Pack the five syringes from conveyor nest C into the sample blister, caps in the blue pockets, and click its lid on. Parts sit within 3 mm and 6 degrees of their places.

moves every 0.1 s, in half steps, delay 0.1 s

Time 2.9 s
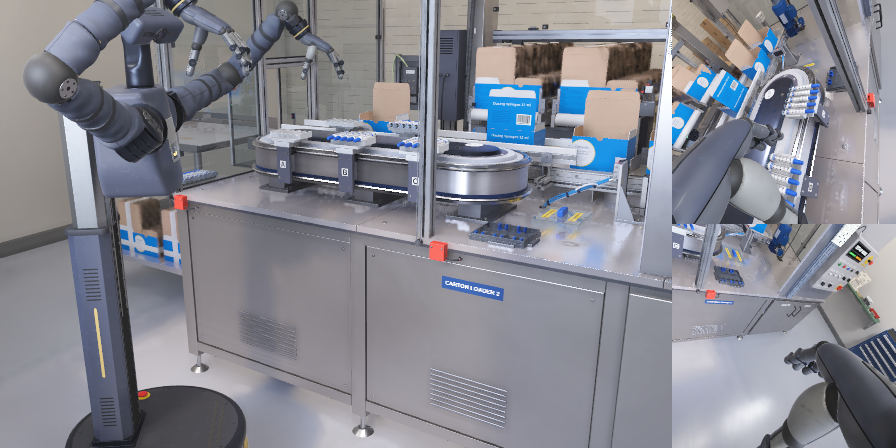C517 R435523613500600500600500507096t515488623i521606624m504606625r487607622l472604602e366523565 L489538788500600500400500493096t515512623i521394624m504394625r487393622l472396602e411540819

hold
hold
hold
hold
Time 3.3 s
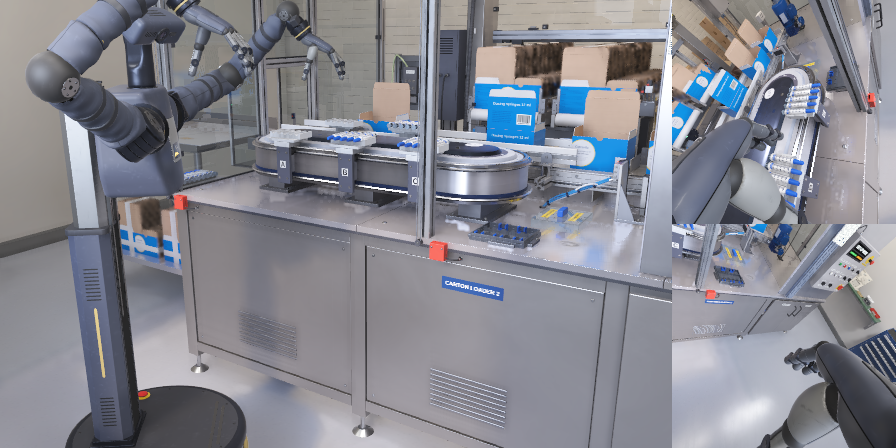C517 R436523613500600500600500507096t515488623i521606624m504606625r487607622l472604602e366522565 L489539788500600500400500493096t515512623i521394624m504394625r487393622l472396602e411540820

hold
hold
hold
hold
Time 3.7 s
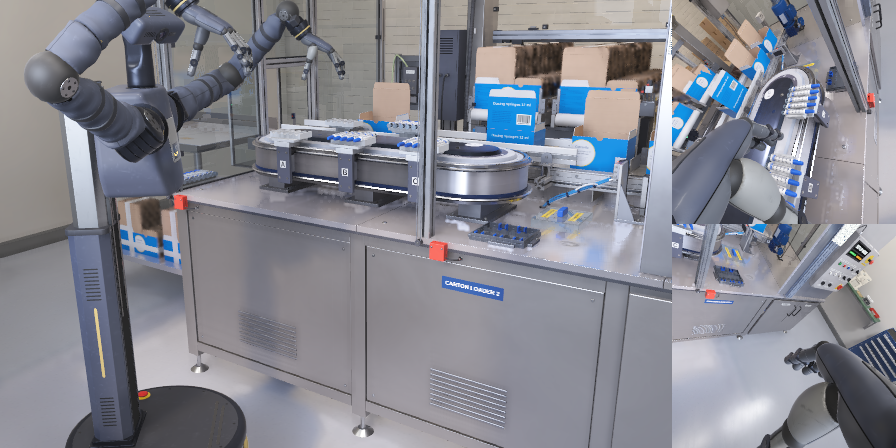C517 R436523613500600500600500507096t515488623i521606624m504606625r487607622l472604602e366522565 L489539788500600500400500493096t515512623i521394624m504394625r487393622l472396602e411540820

hold
Ri498500500m500487500r500495501
Ri496500500m500461491r500472499l501485506
Ri495500500m501443468r501440477l505454502
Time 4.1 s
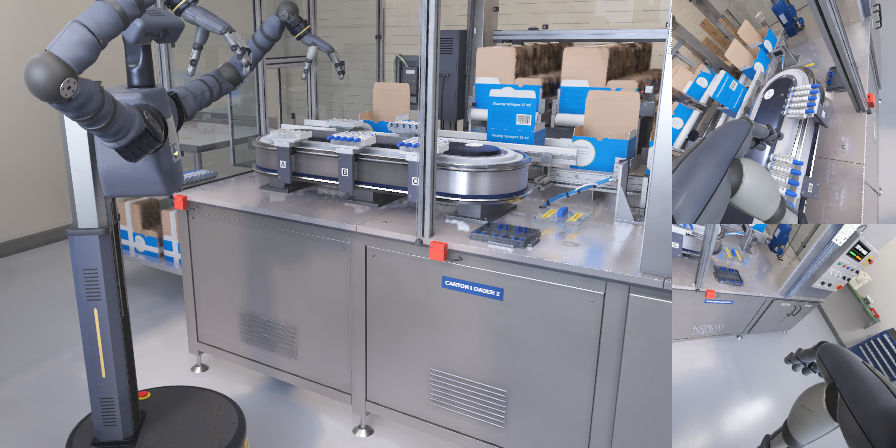C517 R436523613500600500600500507096t515488623i520606624m504599625r487604622l472604602e366522565 L489538788500600500400500493096t515512623i521394624m504394625r487393622l472396602e411540820

Rm502453453r502441452l507437478
Ri498500500m502476459r505465447l506452454
Rr502491467l504480458
Rl501498479
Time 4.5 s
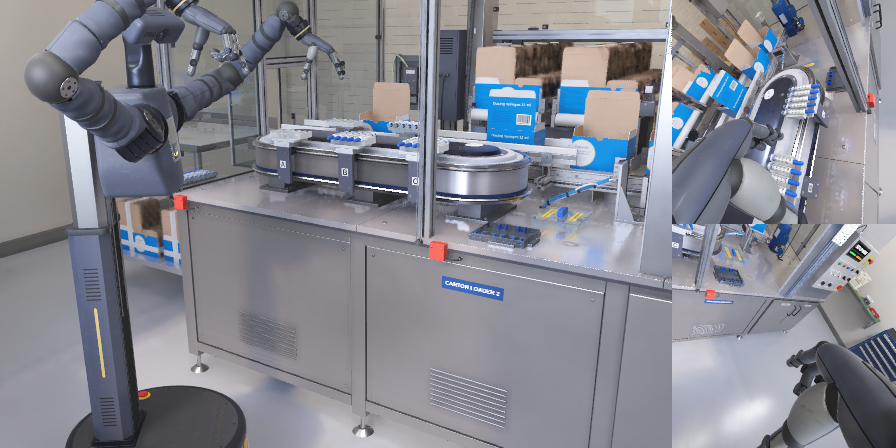C517 R436523613500600500600500507071t515488623i516604624m506544578r490540573l478538574e366522565 L489538788500600500400500493096t515512623i521394624m504394625r487393622l472396602e411540820

Rr500501497l500501493
R507506506506500502500t500506501i499494501r500501498l501501496 L506510493500502500500
R522520518521496508500t500512501i499489501 L520532479498506499500
R537536531537494516500t500513501i500488501 L538558460496510501500
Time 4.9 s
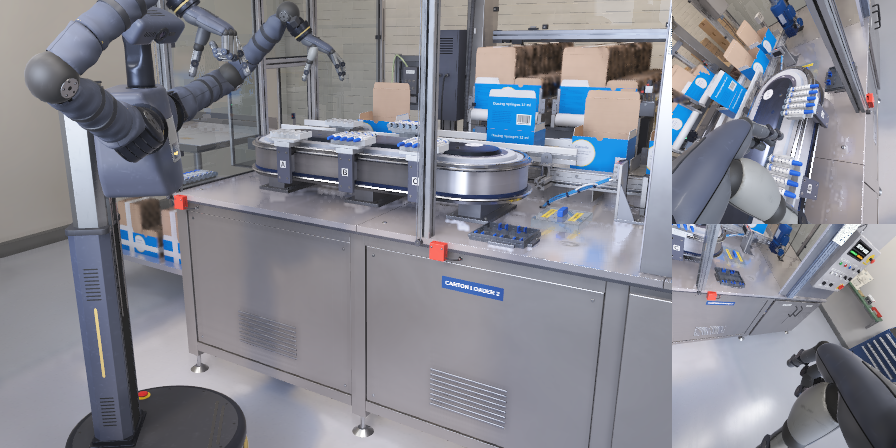C517 R437524614499600503600501507066t515491624i515602625m506543575r490541566l479539560e366522565 L490540787500600500400500494096t515512623i521394624m504394625r487393622l472396602e411540820

R551548541552496522500t500513500i500487500 L550582445493514502500
R555548550562498525500t500512500i500487500 L553594435490516499500
R549542555564500524500t500513500i500487500 L547596432488516499500
R543532555566504526500t500514500i500487500 L537594431488516499500e521538493
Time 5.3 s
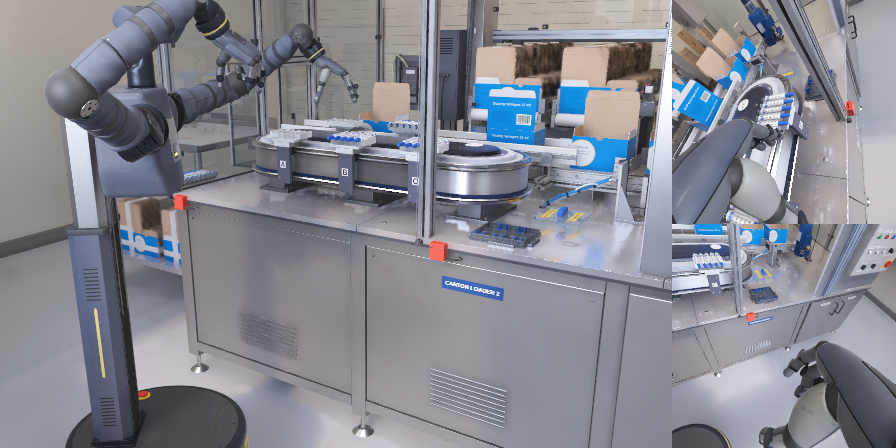C517 R447533625482589542598513513041t515507624i515585625m506543575r490541566l479539559e376529561 L501558775499600494400500505096t515512623i521394624m504394625r487393622l472396602e416547818

R540524552567508528500t500512500i500488500 L529594431486514496500e516538494
R541518548567510528500t500510500i500488500 L523594430485514496500e517540492
R540510542564512530500t500508500i500488500 L518596426484514498500e514548493
R542504536562516531500t500509500i501489500 L513596423482512497500e515546490
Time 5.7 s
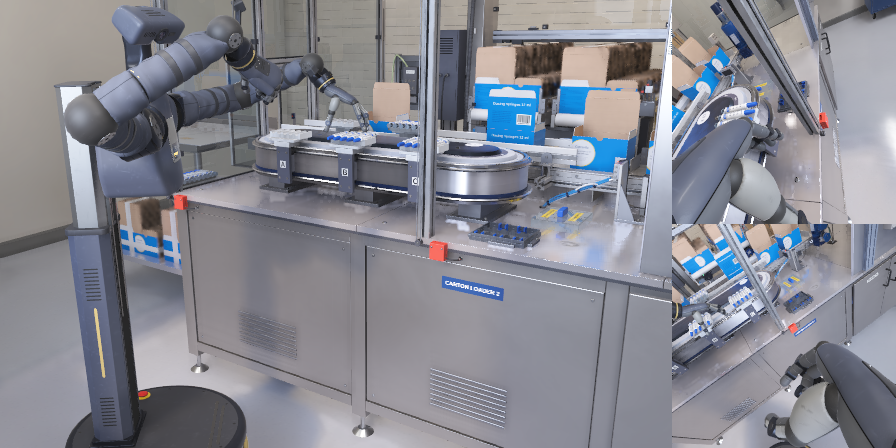C517 R455537638470553579595527518020t515521624i515570625m506543574r490541566l479539559e385541557 L507579759499599484401502516096t515512623i521394624m504394625r487393622l472396602e421555816

R542500530561518533500t500510500i500495500 L507596421480512497500
R541496524561518535500t500501499i500497499 L499594421478512496500
R543494516559518535500t501511497i502487496m500500498r500500499l500500499 L490588421476510496500
R545496508557518536500t500503500i500499500m500501500r500499500l500500501 L485584419476508496500
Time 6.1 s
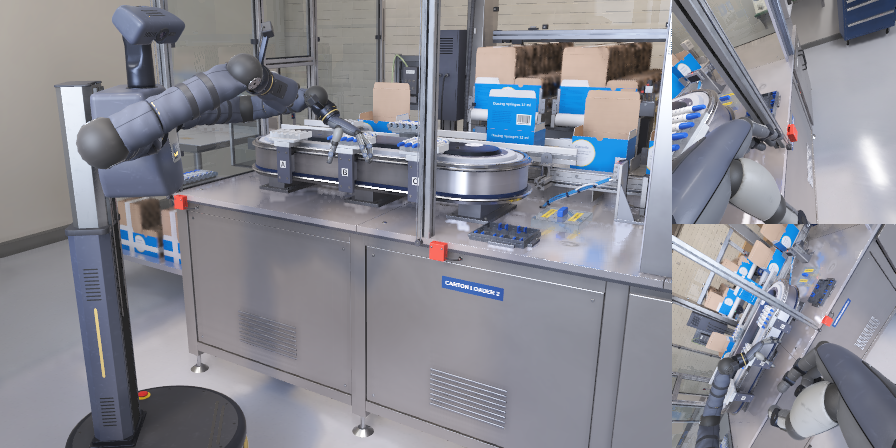C517 R465535645474505596588542522008t515529624i515562625m506543574r490541566l479539559e390552555 L508600741499595470403507524096t515512623i521394624m504394625r487393622l472396602e424566814

R547498502556518540500t501509498i501493498m500500499r500500499l500500499 L480580422476506496500
R551502497557520542500t501516495i502487495m500500497r500500497l500500498 L474574427474504495500
R552504491555520542500t499498501i499503501m500500501r500500501l500499500 L469566430474504497500e494548490
R550508484553520541500t500502500i500499500m500500499r499500500l500500499 L468558435476502498500
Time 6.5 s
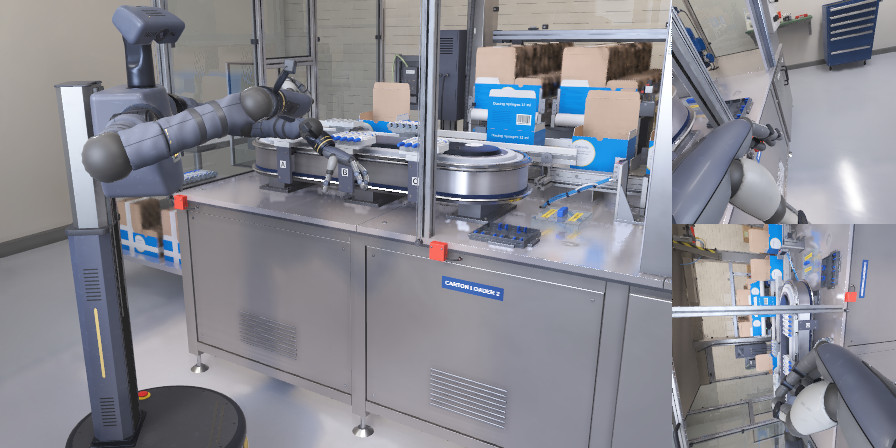C517 R476533644493458591577556532000t516540622i517551622m506543572r490540564l479539558e391558555 L503616723500588453405515527096t515512623i521394624m504394625r487393622l472396602e424579811

R546514481547518540500t499493503i498509503m500500502r500500502l500500502e502504501 L466552443478500498500e495526495
R545518479545516539500i499506502e502486501 L467546447480500499500e487552488
R543522478543516541500 L468536456482498499500e481564485
R539526479542514538500 L467534462481498501500
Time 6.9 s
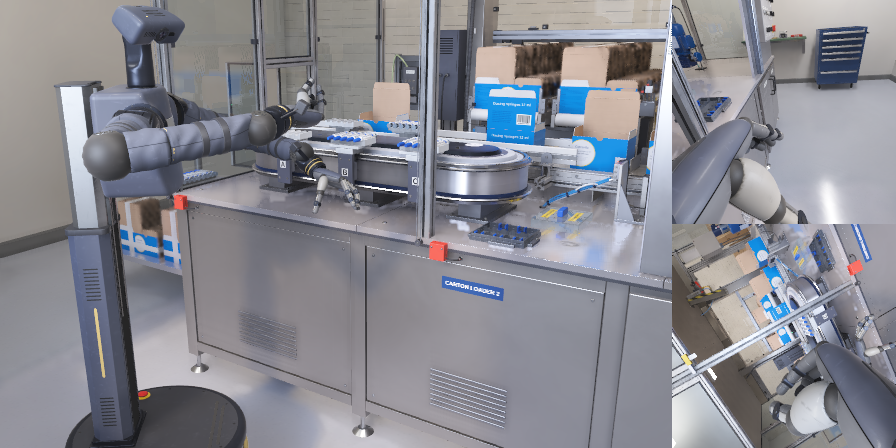C517 R487535639521431569563564544002t515534625i516559625m507544574r490540566l478539560e392558555 L496627710501579439405520525096t515512623i521394624m504394625r487393622l472396602e423588809

R537528479540514538500t500499500 L468530464481498501500
R535536476541514540500 L468532466483496502500
R533542476542514543500 L466530466483494502500
R532550475544516545500 L461530467482494504500
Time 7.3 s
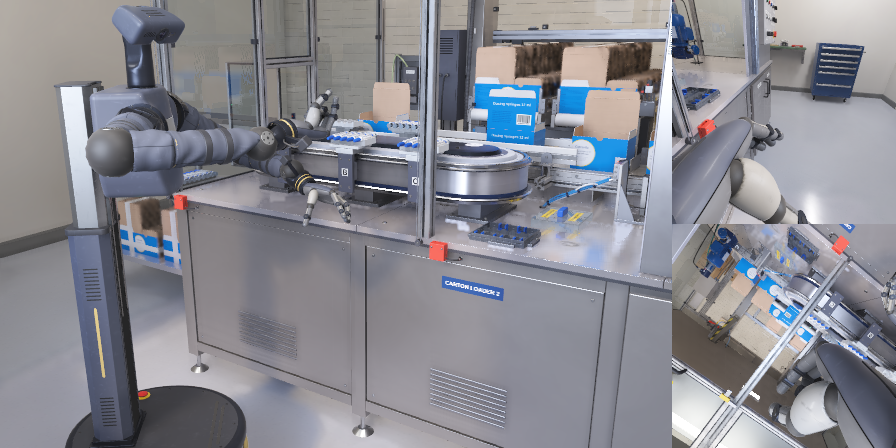C517 R498543633553425540548565560004t515533625i516560626m507544574r490540566l478539560e394556556 L488634701502569428404522518096t515512623i521394624m504394625r487393622l472396602e415604805

R530556475546516545500 L458534470482492505500
R527564478543514547500e519466507 L461532475484492506500
R522568481541514546500e522442510 L464530480486492507500
R515570483543516549500e530426519 L463530482487490509500
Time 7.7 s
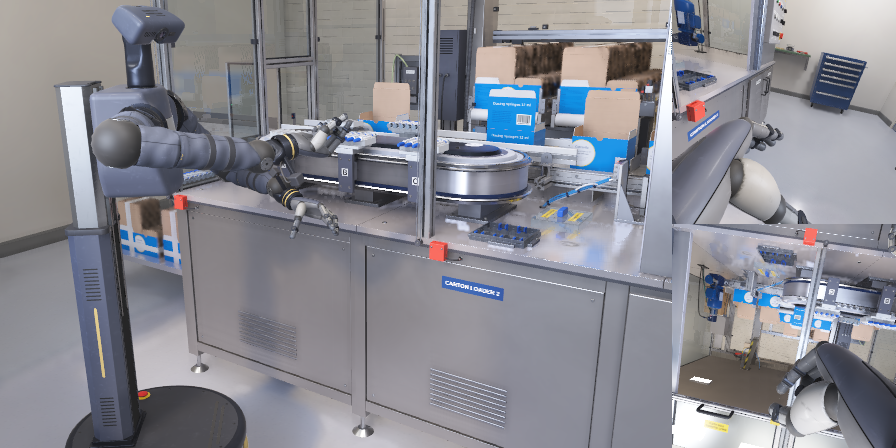C517 R504557627579440510534557575004t515533625i516560626m507544574r490540566l478539560e398549557 L479640695504560420402519510096t515512623i521394624m504394625r487393622l472396602e405617800

R510578486544516551500e536420526 L460536485489488511500
R503582490544516551500e541422532 L458538489488488513500
R495588495546516554500e543432534 L458542493490486516500
R485590500545514556500e534456528 L458544495493486519500
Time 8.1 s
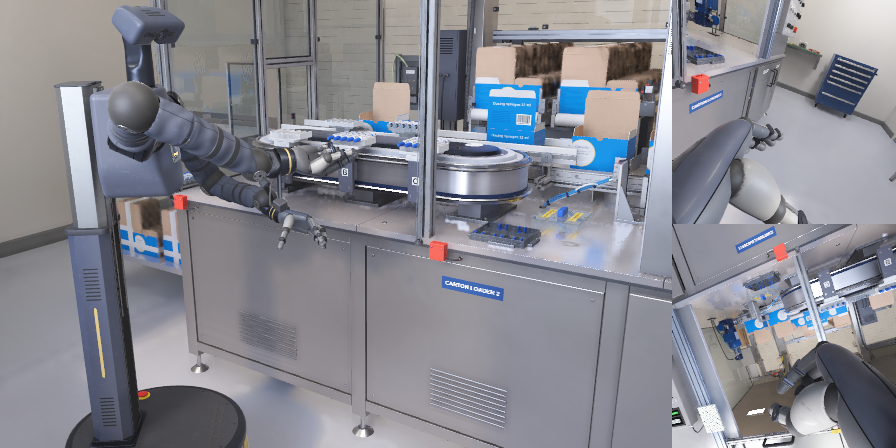C517 R506574624595470487525543587004t515533625i516560626m507544574r490540566l478539560e404536561 L472647692505554416401511501096t515512623i521394624m504394625r487393622l472396602e395625796

R478592506543514557500e532464527 L456550501494486521500
R468590512543514557500e527474522 L456552503496484522500
R462584519541514557500e523478521 L457554507500482525500
R453580520539514556500e528470528 L455556513501482527500
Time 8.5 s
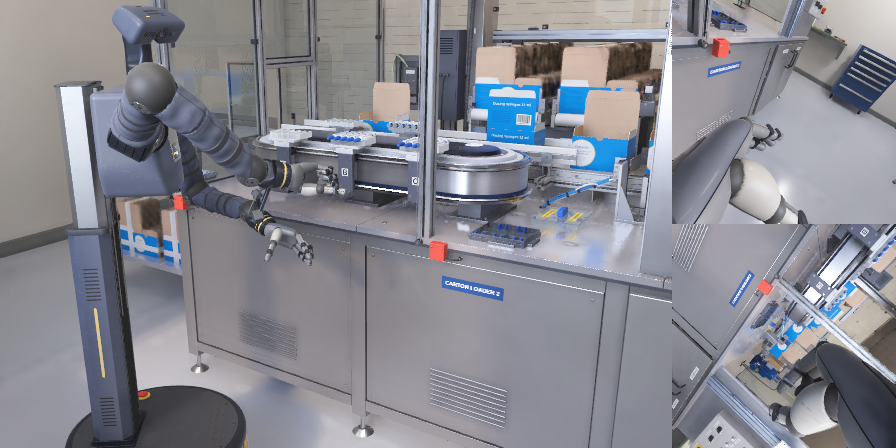C517 R500596625595518475521522595004t515533625i516560626m507544574r490540566l478539560e411528567 L462658693507552415401495489096t515512623i521394624m504394625r487393622l472396602e381631790

R446576525536512557500e531460537 L454560517501482527500
R438570529534512557500e529462537 L451564520502482530500
R432564531534512559500e524468533 L445568527506480533500
R423558533533512561500e521472530 L440568529509480536500
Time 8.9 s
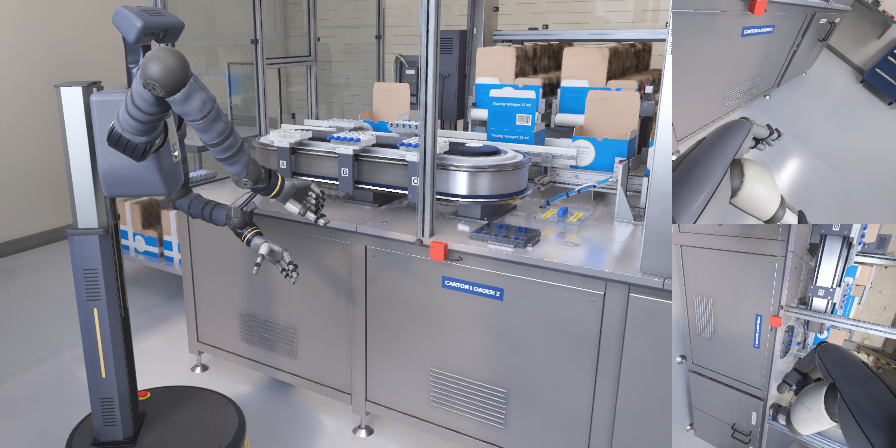C517 R487614631575562478524505597004t515533625i516560626m507544574r490540566l478539560e417521574 L452672697507555416407474475096t515512623i521394624m504394625r487393622l472396602e368634786

R414550535531512562500e516478525 L438568531509478536500
R410542534529510562500e508488515 L437566535511478536500
R409532531525510561500e499498502 L432566538512478539500
R407522529523510562500e491508487 L429562541512478539500
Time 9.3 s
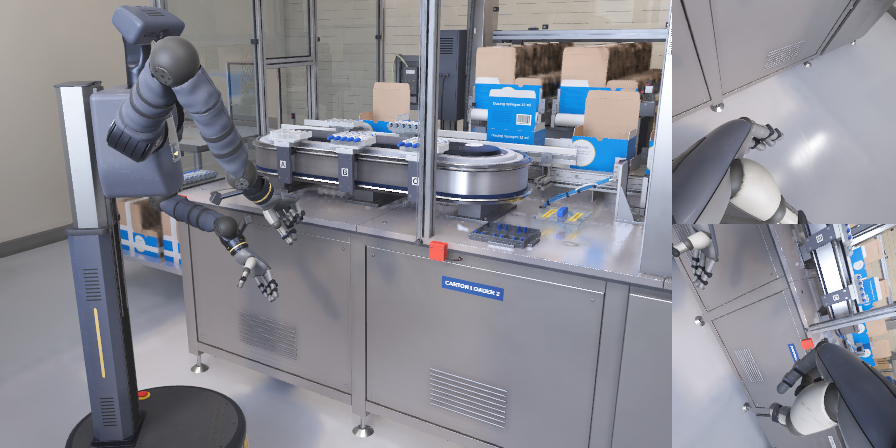C517 R464627639532595492533496594004t515533625i516560626m507544574r490540566l478539560e420517579 L436689706504563422426450456096t515512623i521394624m504394625r487393622l472396602e353633782

R401512527523508562500 L422562545514476539500
R407504523518506557500 L424556544515476535500e460490493
R425498515514504547500e474530466 L435542534513482528500
R452496510508502531500e477528471 L458526526509488519500
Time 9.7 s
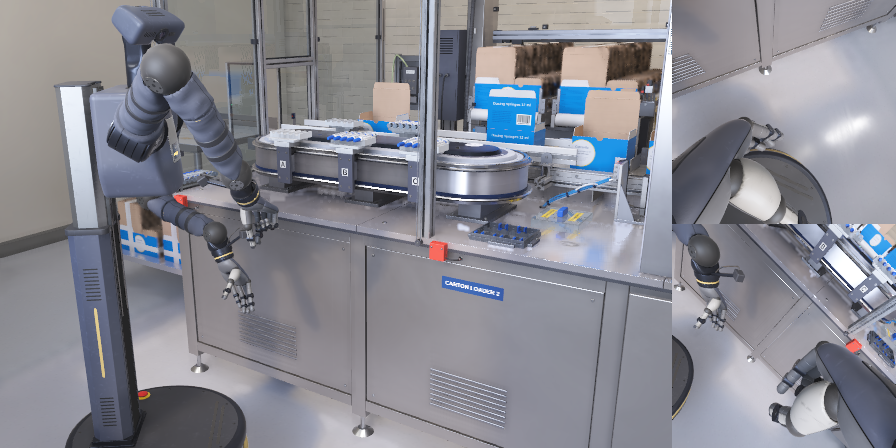C517 R443628645490599505539499592004t515533625i516560626m507544574r490540566l478539560e415522573 L420701715499571429449439440096t515512623i521394624m504394625r487393622l472396602e345631781

R481498503502502515500e488516484 L482512514506496510500
R496500501501500504500e497504495
hold
L501500498500500500500
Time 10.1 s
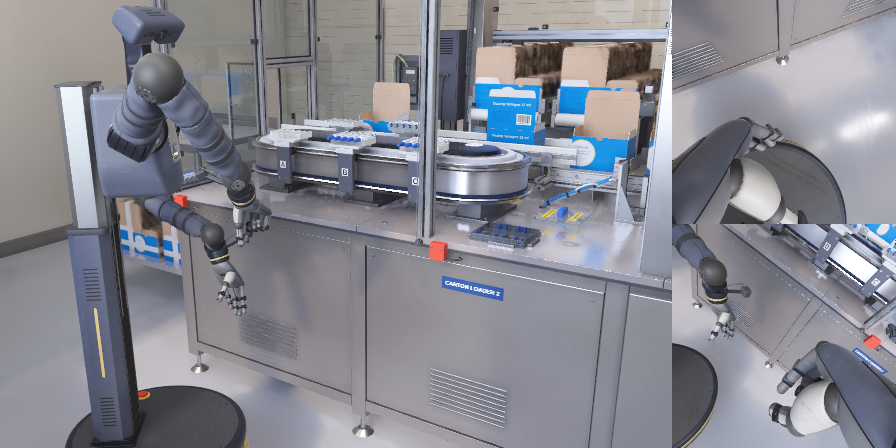C517 R440628645484598507540500592004t515533625i516560626m507544574r490540566l478539560e414524571 L417702717497572431453438437096t515512623i521394624m504394625r487393622l472396602e344631781

hold
hold
R500498500
R497496503504498501500
R493494504505496503500
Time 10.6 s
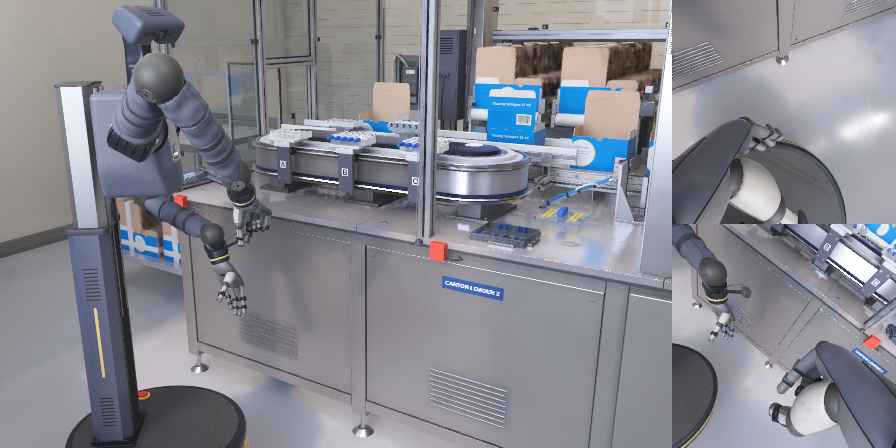C517 R440628645484598507540500592004t515533625i516560626m507544574r490540566l478539560e414524571 L417702716497572431453438437096t515512623i521394624m504394625r487393622l472396602e344631781

R489490503505496503500e476528475
R486488505508494502500e465540468
R484488506510492503500e462550465
R484490504509492505500e460558464
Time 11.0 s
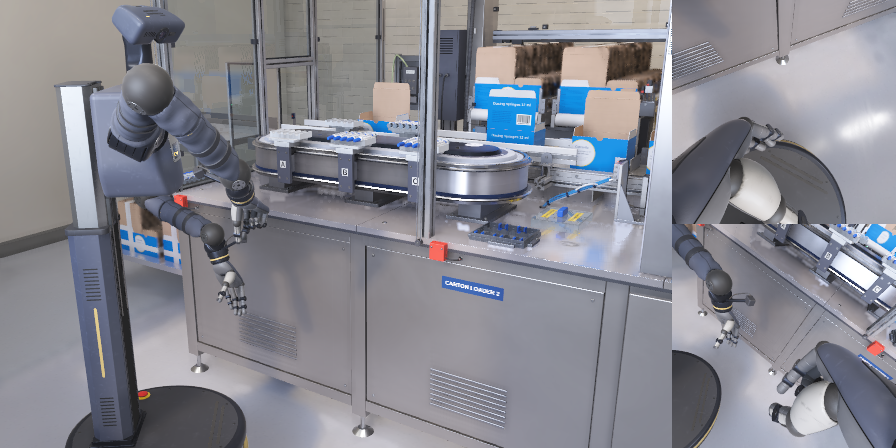C517 R438626646482598511536496593004t515533625i516560626m507544574r490540566l478539560e409530565 L417702716497572431453438437096t515512623i521394624m504394625r487393622l472396602e344631781

R485490502508492502500e457566468
R485490502506490502500e454576469
R487492501506490502500e455588473
R490496497504492499500e452596479
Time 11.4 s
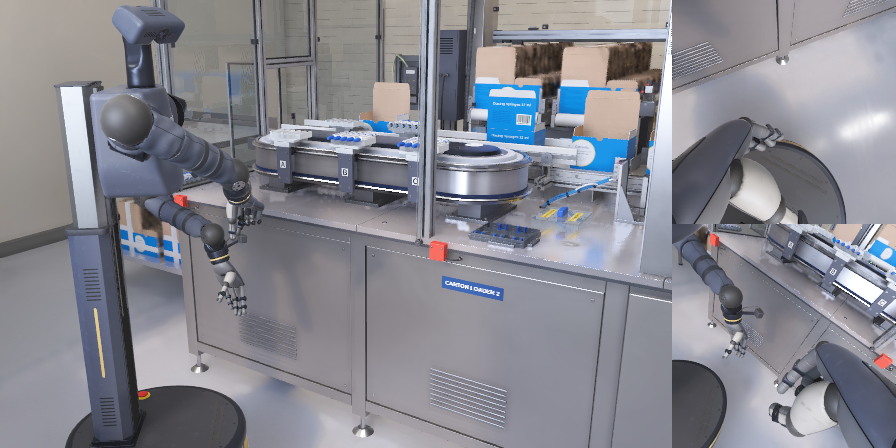C517 R434624647479597516530491595004t515533625i516560626m507544574r490540566l478539560e399544558 L417702716497572431453438437096t515512623i521394624m504394625r487393622l472396602e344631781

R495500497501494498500e454598486
R497504495499496498500e461608498
R502506494497498497500e464608505
R505508495495500497500e473606516
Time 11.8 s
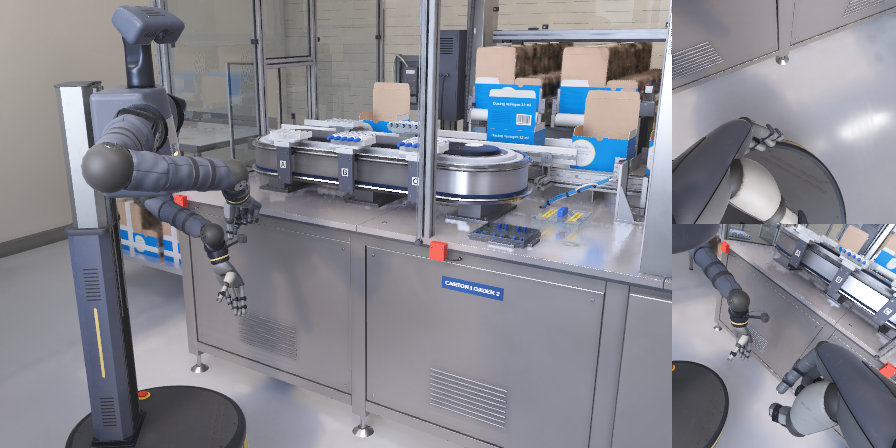C517 R433624646480597516525489596004t515533625i516560626m507544574r490540566l478539560e387572556 L417702716497572431453438437096t515512623i521394624m504394625r487393622l472396602e344631781

R509508496493502496500e479606523
R511510497493506496500e483598531
R513510497492508498500e491592535
R515508498492508498500e497586541
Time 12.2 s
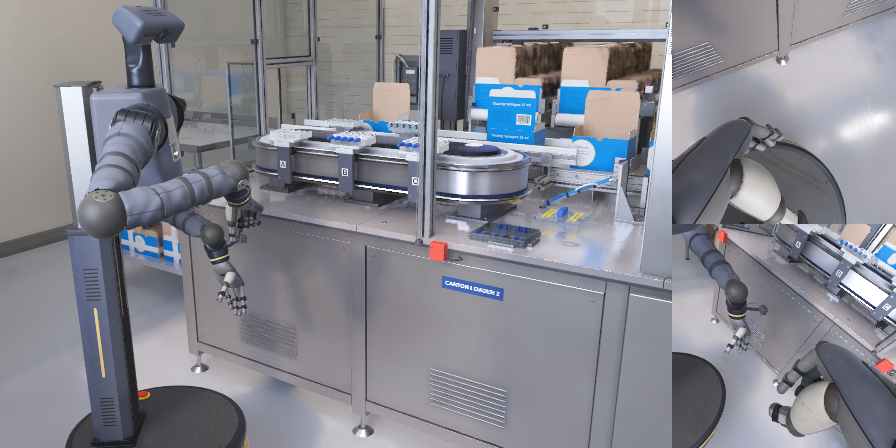C517 R435626645483598512527493596004t515533625i516560626m507544574r490540566l478539560e384589560 L417702716497572431453438437096t515512623i521394624m504394625r487393622l472396602e344631781

R515506500492510498500e499576541
R515506500494510500500e502566540
R512504501494510500500e504556538
R510504501496508501500e504544532
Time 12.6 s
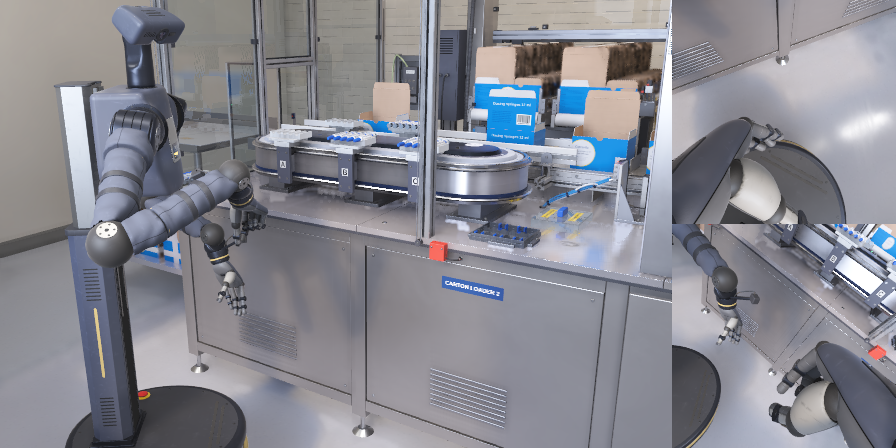C517 R439627645484598509535498594004t515533625i516560626m507544574r490540566l478539560e384609571 L417702716497572431453438437096t515512623i521394624m504394625r487393622l472396602e344631781

R506502502498506501500e503532526
R504502501498504501500e504522518
R502500501498502499500e501512511
R502500501
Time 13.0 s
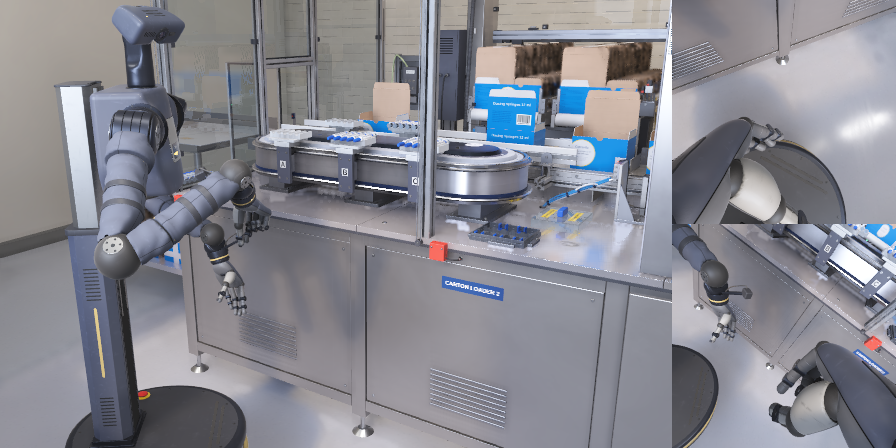C517 R440628645484598507539500592004t515533625i516560626m507544574r490540566l478539560e384614575 L417702716497572431453438437096t515512623i521394624m504394625r487393622l472396602e344631781

hold
hold
hold
R500496500 L500496500
R500486500e498486499 L500486500e498486499
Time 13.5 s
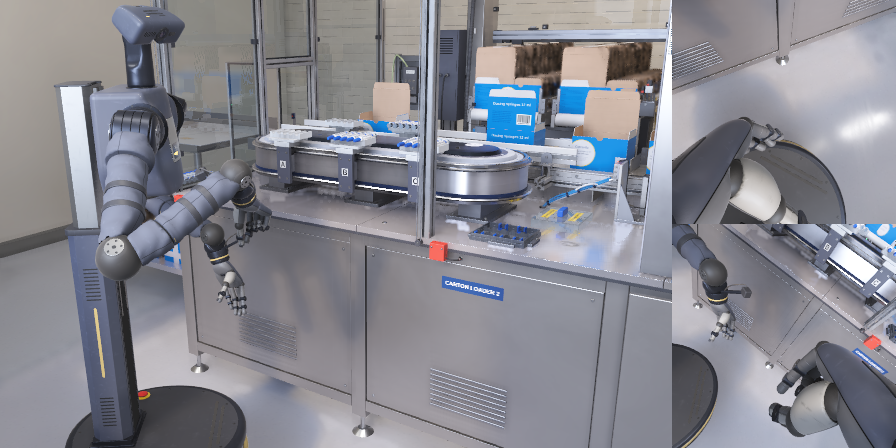C517 R440628645484598507539500592004t515533625i516560626m507544574r490540566l478539560e384615575 L417702716497572431453438437096t515512623i521394624m504394625r487393622l472396602e344631781

R500474500e498472499 L499472502e498472499
R500462500e498462499 L500462500e500462500
R498452499e502456499 L500452500e499458502
R500448500e505454497 L500448500e498456501
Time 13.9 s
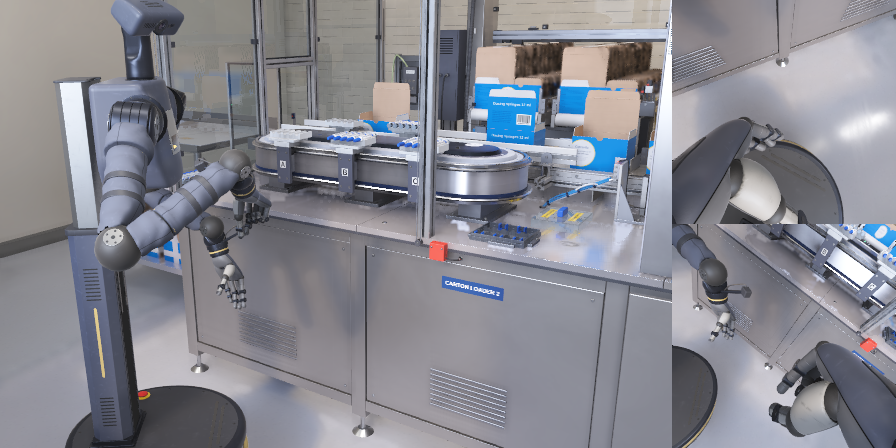C517 R440621645484598507539500592004t515533625i516560626m507544574r490540566l478539560e385609575 L417695716497572431453438437096t515512623i521394624m504394625r487393622l472396602e344626781

R500452500e504456499 L500452500e498458501
R499456502e500458500 L500458500e499458502
R500458500e498458499 L500460500e500458500
R500460500e498458499 L500460500e500458500
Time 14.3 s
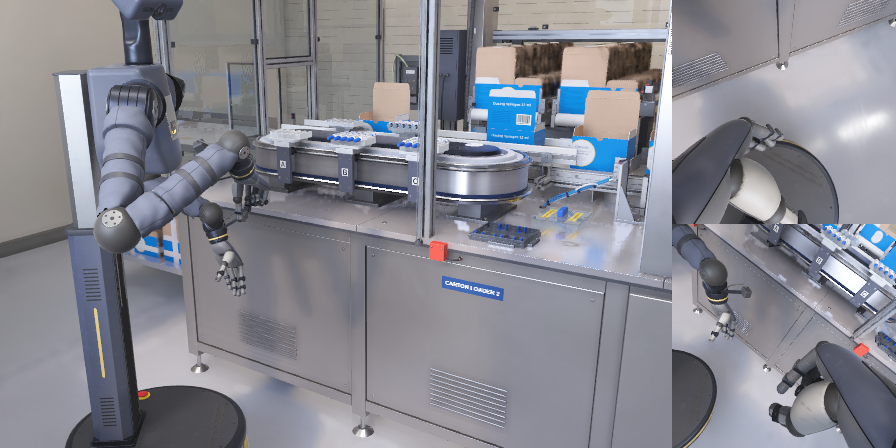C517 R440610645484598507539500592004t515533625i516560626m507544574r490540566l478539560e385600575 L417685716497572431453438437096t515512623i521394624m504394625r487393622l472396602e344616781

R500460500e498460499 L500460500e500458500
R500458500e500458500 L500458500e500458500
R500458500e500458500 L500458500e500458500
R500460500e498460499 L500460500e500458500
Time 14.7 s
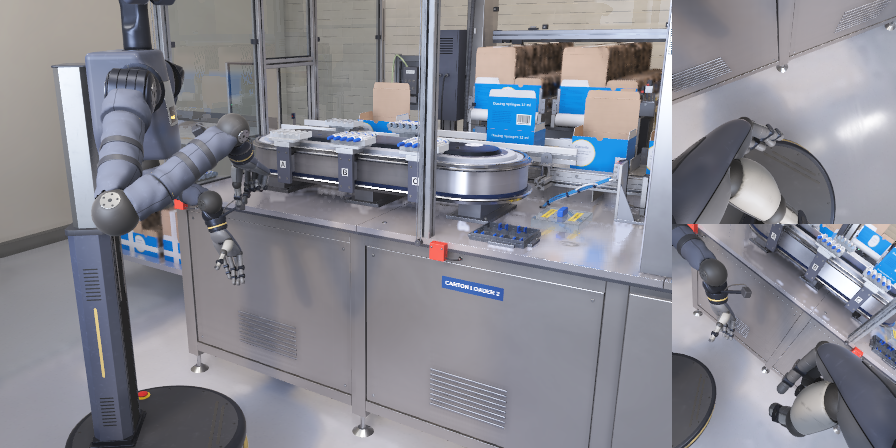C517 R440600645484598507539500592004t515533625i516560626m507544574r490540566l478539560e385588575 L417674716497572431453438437096t515512623i521394624m504394625r487393622l472396602e344605781

R500460500e498460499 L500460500e500458500
R500462500e498460501 L500460500e500458500
R500468500e493462502 L500468500e501460498
R499482502e493474502 L500482500e501472498
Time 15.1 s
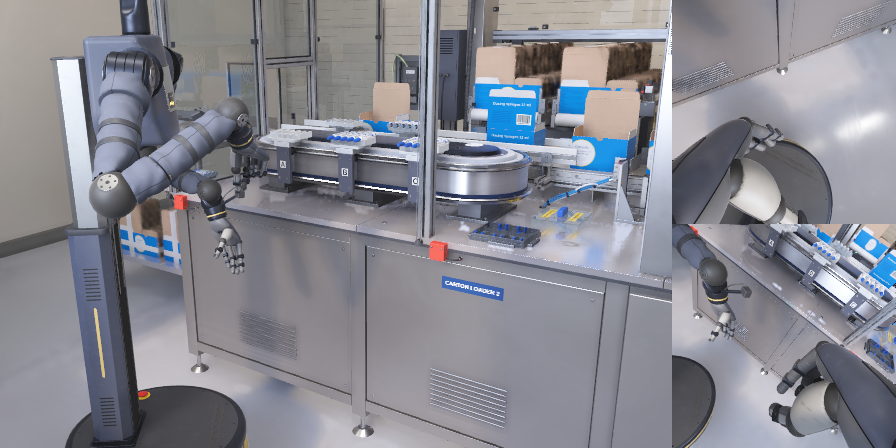C517 R440593645484598507539500592004t515533625i516560626m507544574r490540566l478539560e385581575 L417667716497572431453438437096t515512623i521394624m504394625r487393622l472396602e344598781

hold
R500498500
hold
hold
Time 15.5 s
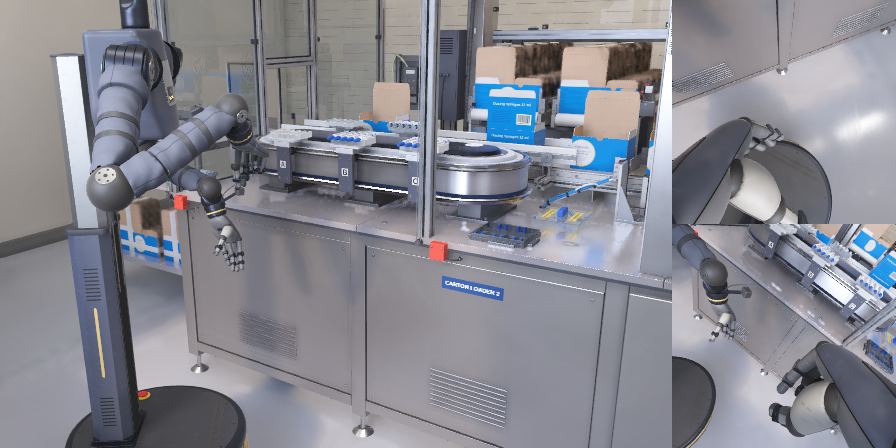C517 R440591645484598507539500592004t515533625i516560626m507544574r490540566l478539560e384578575 L417666716497572431453438437096t515512623i521394624m504394625r487393622l472396602e344594781

hold
B501500499
B506500493
B514500483
B523499469
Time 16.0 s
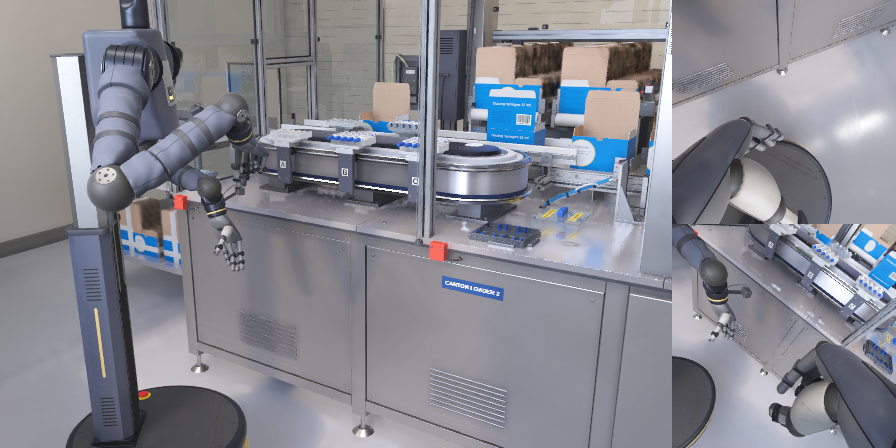C517 R441591645484599507539500592004t515533625i516560626m507544574r490540566l478539560e386578575 L419665716497572431453438437096t515512623i521394624m504394625r487393622l472396602e347594781

R506502500 B531498455
R505502497500502500500 B538497444
B544496437
B550495431
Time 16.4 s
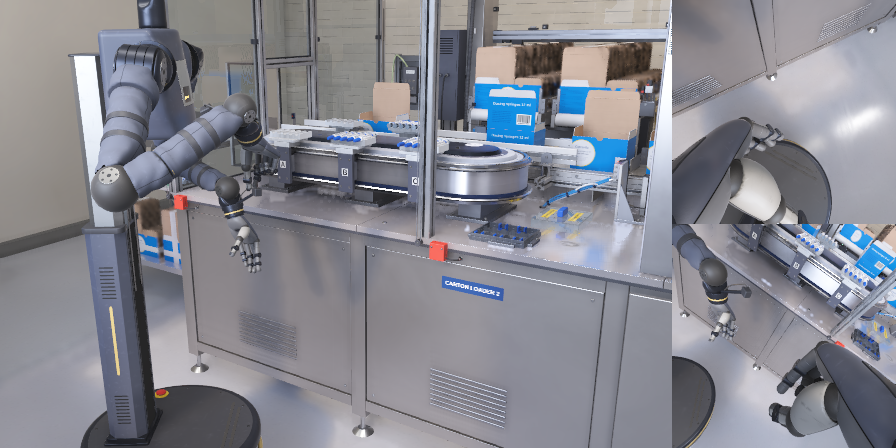C517 R450591636485599509550500586004t515533625i516560626m507544574r490540566l478539560e386578573 L436666710489572432446438443096t515512623i521394624m504394625r487393622l472396602e375594782

L501500498 B556495427
B561494423
B565493419
R501502496 B568493418
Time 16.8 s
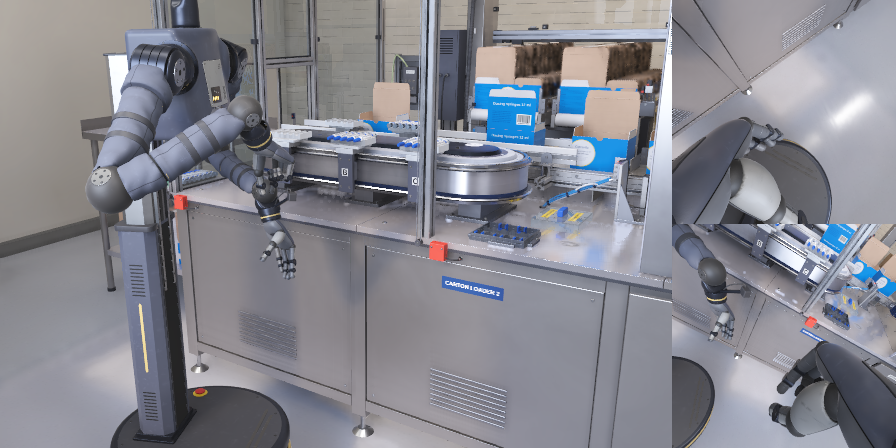C517 R461591618488599511568500574004t515533625i516560626m507544574r490540566l478539560e385578570 L463666693475572435435438456096t515512623i521394624m504394625r487393622l472396602e421594776

B569493419
B569493419
B569493421
B568493424
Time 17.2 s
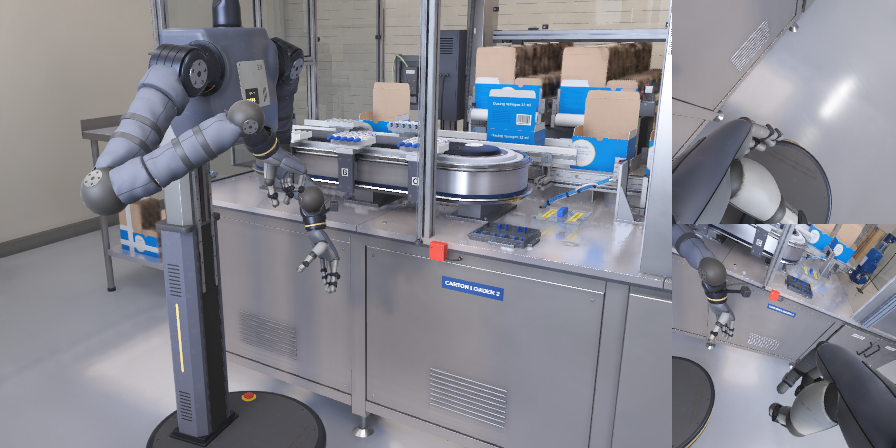C517 R468591597490599514582500557004t515533625i516560626m507544574r490540566l478539560e384578567 L487666670461572443427438471096t515512623i521394624m504394625r487393622l472396602e458594763

B565493428
B561494433
B557495439
B552495444
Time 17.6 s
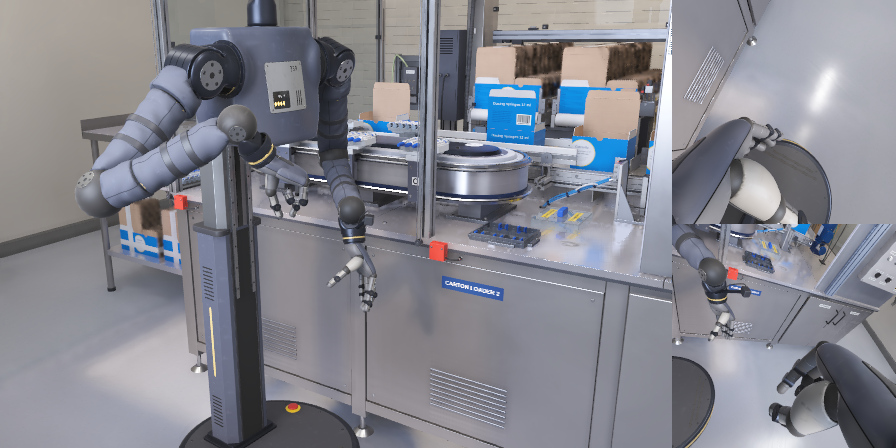C517 R472592573494598516593500536004t515533625i516560626m507544574r490540566l478539560e382578564 L507666639449572453422438489096t515512623i521394624m504394625r487393622l472396602e500594736

B546496450
R499498502 B539497459
B532497468
B525498476
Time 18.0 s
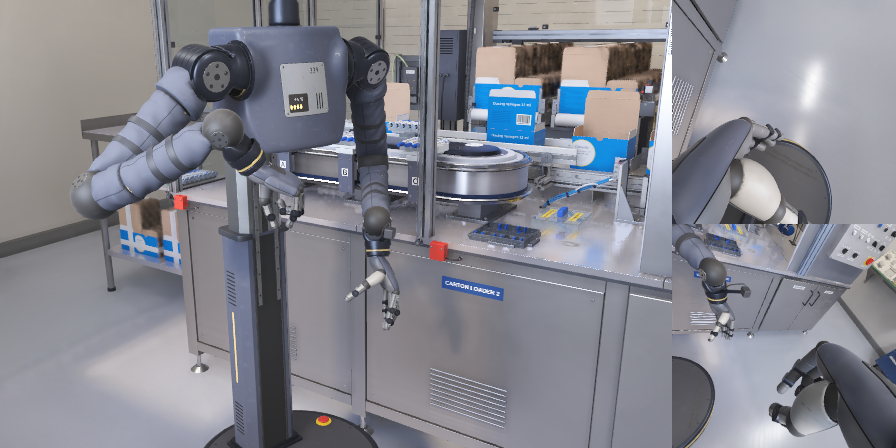C517 R471592555497598517598500520004t515533625i516560626m507544574r490540566l478539560e381578561 L516666614442572463422438502096t515512623i521394624m504394625r487393622l472396602e526594712

B516498488
L499498504 B508498497
R501498504 B502498502
B501498505
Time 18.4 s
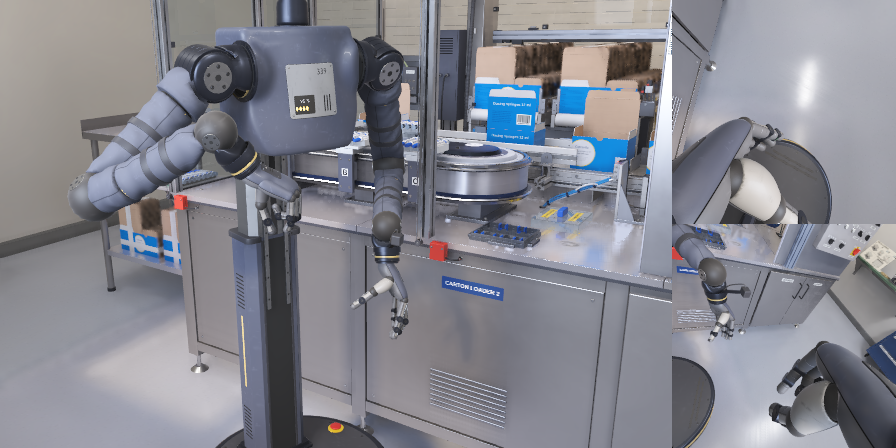C517 R470592548498598517599500514004t515533625i516560626m507544574r490540566l478539560e381578559 L519666605440572466422438507096t515512623i521394624m504394625r487393622l472396602e535594702

B502498508
B504498514
B505499522
B506499528
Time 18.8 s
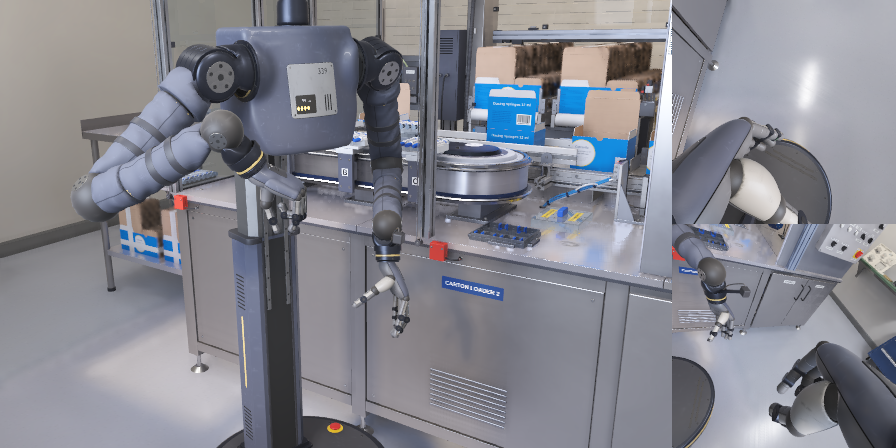C517 R473591548497599517599500517004t515533625i516560626m507544574r490540566l478539560e384578556 L520665606441572464422438505096t515512623i521394624m504394625r487393622l472396602e534594703

B508499532
R501500502500498500500 B510499537
B511499544
B512499550
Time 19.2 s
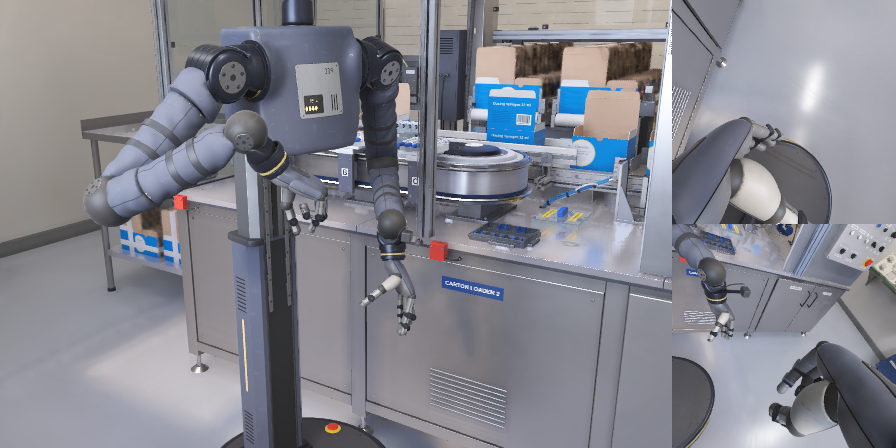C517 R484591547496599516597500526004t515533625i516560626m507544574r490540566l478539560e394578547 L525665609444572459421438498096t515512623i521394624m504394625r487393622l472396602e530594706

L502500501 B513499555
B514499560
B515500565
B517500570
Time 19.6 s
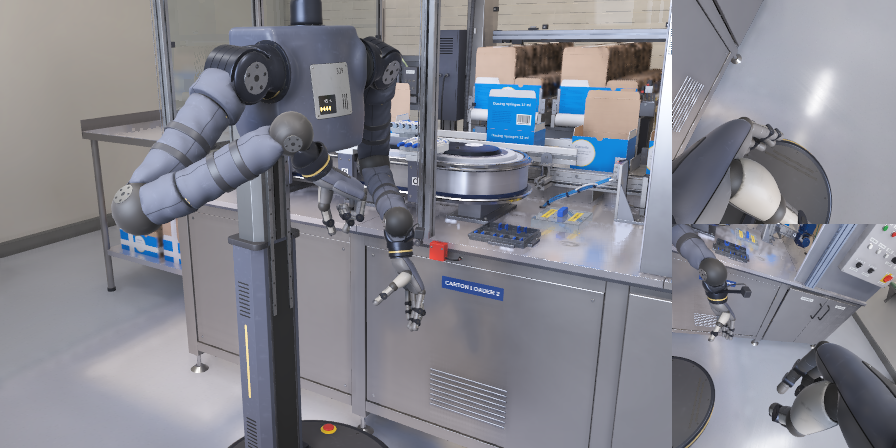C517 R503591546493599516591500542004t515533625i516560626m507544574r490540566l478539560e418578529 L534665614452572451423438485096t515512623i521394624m504394625r487393622l472396602e521594712

B518500573
B518500577
B518500581
L499500502 B519501584
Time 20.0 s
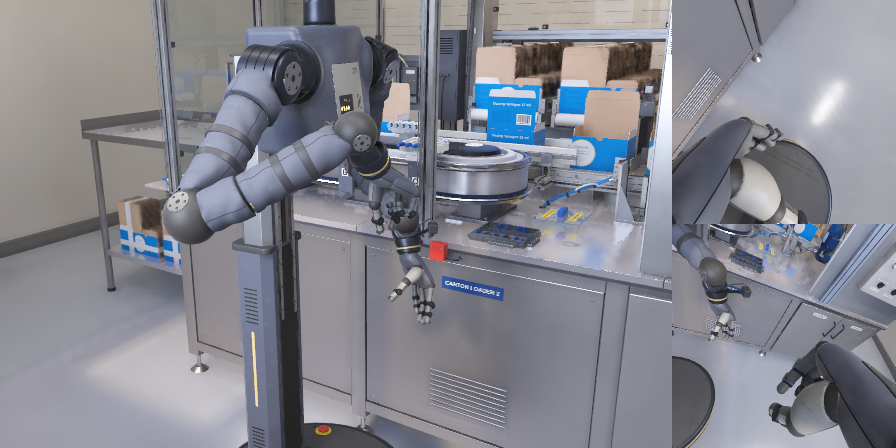C517 R524592548490598514582500557004t515533625i516560626m507544574r490540566l478539560e439578519 L542665621461572443427438472096t515512623i521394624m504394625r487393622l472396602e514594715

B521501587
B521501589
R504500501 B521501592
B522502594
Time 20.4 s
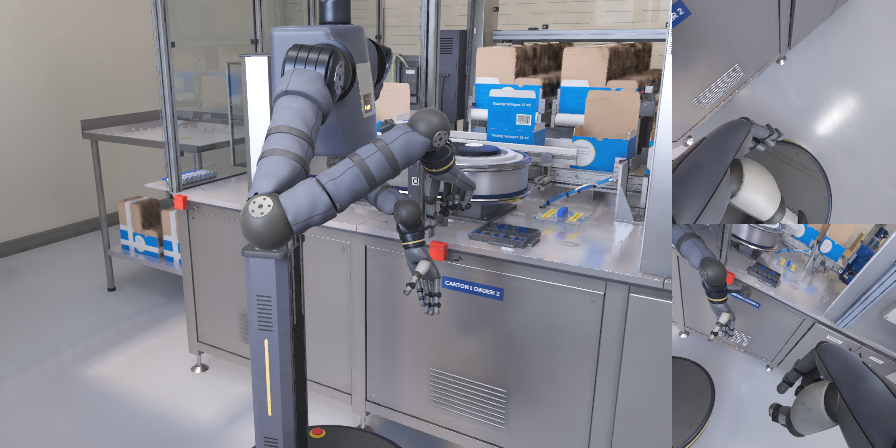C517 R549591558487599512567500574004t515533625i516560626m507544574r490540566l478539560e474578509 L550665633475572436435438456096t515512623i521394624m504394625r487393622l472396602e502594717

B523502595
L499500502 B523502595
B522502595
L500500500500498500500 B522502596
